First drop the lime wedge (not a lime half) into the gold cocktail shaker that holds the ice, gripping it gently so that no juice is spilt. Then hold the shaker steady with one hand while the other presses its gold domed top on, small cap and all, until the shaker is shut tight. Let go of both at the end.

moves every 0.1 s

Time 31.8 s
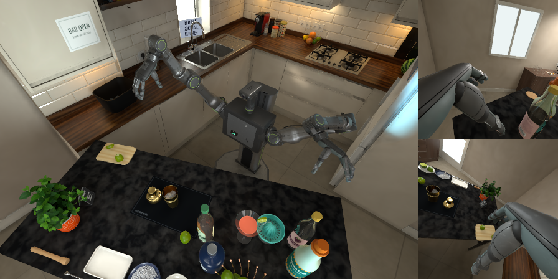C547 R419665496500600500434500425114t518487647i525624648m505625649r485625645l467623622e470678550 L634699381480569431414522546114t518513647i525376648m505376649r485375645l467377622e691702469

R500500502 L500499502
R500499502e500499499 L500497502
R501496503e499497499 L500494502
R501491503e498493498 L500490502e499490500
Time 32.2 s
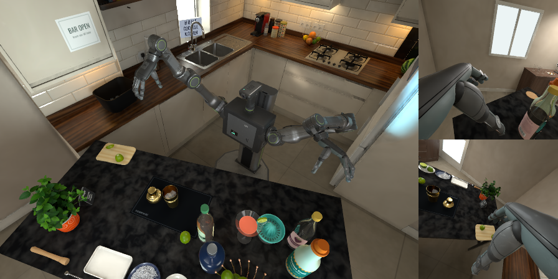C547 R419665496500600500434500425114t518487647i525624648m505625649r485625645l467623622e470678551 L634698381480569431414522546114t518513647i525376648m505376649r485375645l467377622e691702469

R500485503e499487499 L500485502e499485499
R500480502e499480499 L500479502e499480499
R500474502e503472502 L500473502e499474500
R500470502e506467504 L500469502e498469502
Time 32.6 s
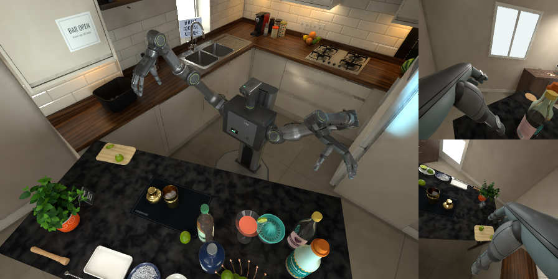C547 R419659496500600500434500425114t518487647i525624648m505625649r485625645l467623622e470672551 L634693381480569431414522546114t518513647i525376648m505376649r485375645l467377622e691696469

R500465502e508464505 L500464502e496464505
R500464502e505466503 L500463502e496464505
R500464502e502468501 L500464502e497465504
R499467502e500470500 L500468502e498468501
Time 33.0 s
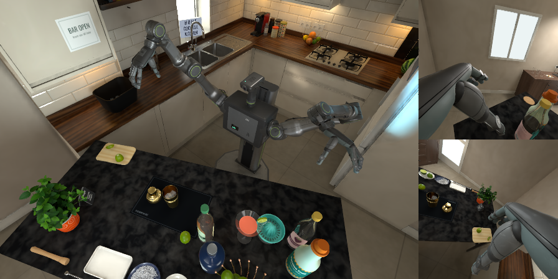C547 R419647496499600499434499425114t518487647i525624648m505625649r485625645l467623622e472661552 L634680381480569431414522546114t518513647i525376648m505376649r485375645l467377622e690685470

R499467502e500470499 L500468502e499468500
R499468501e500471499 L500469502e499469500
R500468502e500471499 L500468502e499469500
R500468502e499471499 L500468502e499469500
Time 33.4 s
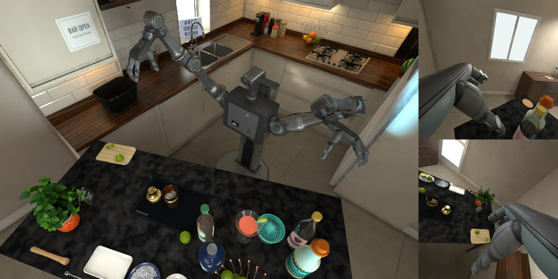C547 R419637496499600499434499425114t518487647i525624648m505625649r485625645l467623622e472650552 L634670381480570431414522546114t518513647i525376648m505376649r485375645l467377622e690675470

R500468502e499471499 L500468502e499469500
R499468502e500471499 L500468502e499469500
R499469502e500471499 L500469502e499469500
R499468502e500471499 L500469502e499469500
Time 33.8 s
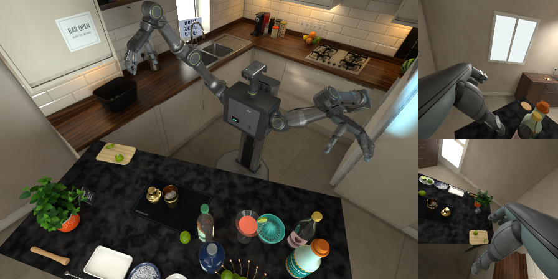C547 R419627496499600499434499425114t518487647i525624648m505625649r485625645l467623622e472641552 L634660381480570431414522546114t518513647i525376648m505376649r485375645l467377622e690665470

R499468502e500471499 L500469502e499469500
R500468502e500471499 L500468502e499469500
R500468502e500470499 L500467502e498468501
R500469502e500471499 L500468502e499469500
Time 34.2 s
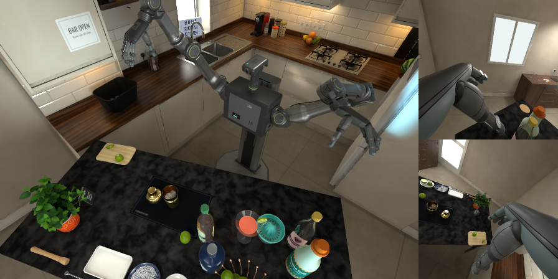C547 R419618496499600499434499425114t518487647i525624648m505625649r485625645l467623622e472630552 L634652381480569431414522546114t518513647i525376648m505376649r485375645l467377622e690655470

R500468502e500471499 L500468502e498468500
R499468502e499471499 L500469502e499469500
R499468502e499471499 L500468502e498468501
R499468502e499471499 L500468503e499468500
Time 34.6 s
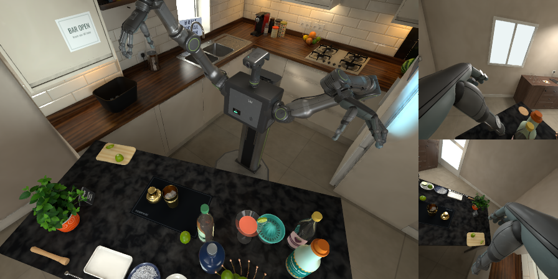C547 R419608496499600499434499425114t518487647i525624648m505625649r485625645l467623622e472621552 L634642381480570431414522546114t518513647i525376648m505376649r485375645l467377622e690645470

R499468502e500471499 L500468503e499469500
R500469502e500471499 L500469503e499469500
R500471502e498472498 L500471502e500471497
R500475502e491479493 L500475502e502475494
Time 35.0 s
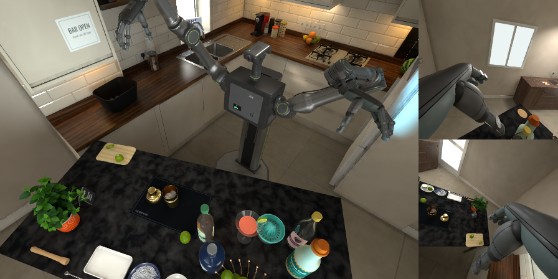C547 R419597496499600500434499425114t518487647i525624648m505625649r485625645l467623622e472611552 L634631381480569431414522546114t518513647i525376648m505376649r485375645l467377622e690635470

R500480502e491485493 L500480502e501480495
R499487502e493491494 L500485502e500486497
R500493503e497495498
Re500497499
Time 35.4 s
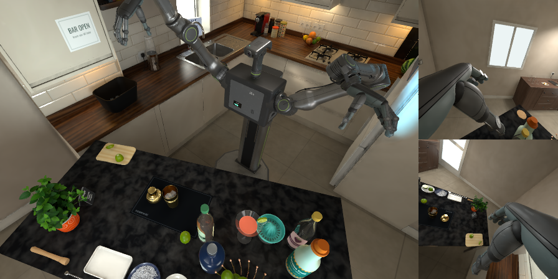C547 R419593496500600500434500425114t518487647i525624648m505625649r485625645l467623622e470606550 L634627381480570431414522546114t518513647i525376648m505376649r485375645l467377622e691630468

hold
hold
R501500503
hold
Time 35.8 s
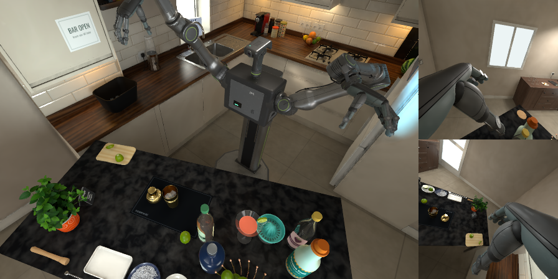C547 R419593496500600500434500425114t518487647i525624648m505625649r485625645l467623622e470606550 L634627381480569431414522546114t518513647i525376648m505376649r485375645l467377622e691630468

hold
hold
R500500503i498500500m500485500r500494501
Ri496500500m500453488r500468498l502482507
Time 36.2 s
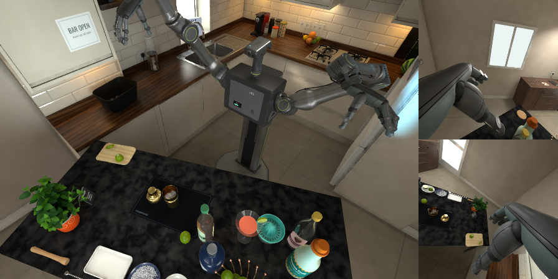C547 R419593496500600500434500425114t518487647i525624648m505621649r485624645l467623622e470606550 L634627381480570431414522546114t518513647i525376648m505376649r485375645l467377622e691630469

Ri494500500m502434460r502431472l506446502
Rm503449443r503434442l508427472
Ri497500500m502478456r499463443l506448444
Rr501492469l502481453
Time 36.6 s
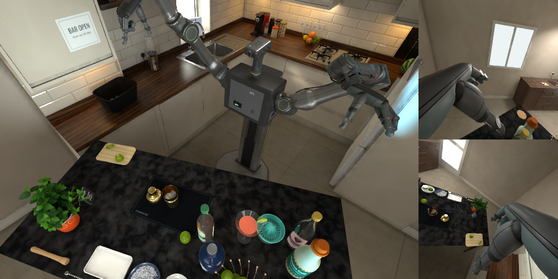C547 R419593496500600500434500425083t518487647i518623648m507552591r487547586l475544584e470606551 L634627381480569431414522546114t518513647i525376648m505376649r485375645l467377622e691630469

Rm500500495l500501477
Rr501500497
R497503501499501500500t500502501i500493502r500501495l500501497 L498501502500501500500
R489508497498505500500t500506501i500490501 L491507502499504501500
